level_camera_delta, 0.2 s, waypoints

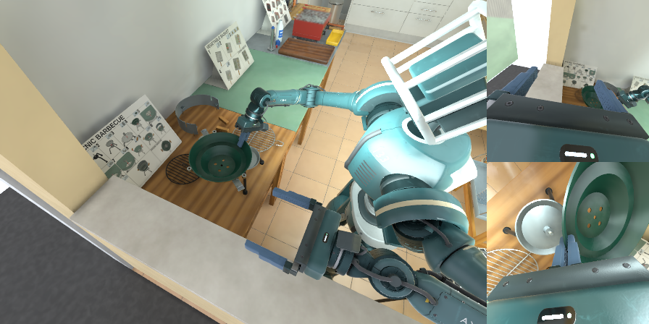R -8 720 670, -35 89 -29, -68 -45 -58, 3. L 44 410 191, -88 7 47, 47 -1 88, 110. Base. Camera 941, 0 78 62, 100 0 0

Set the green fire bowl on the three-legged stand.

R521496497497517502497 L501500500 B500500500
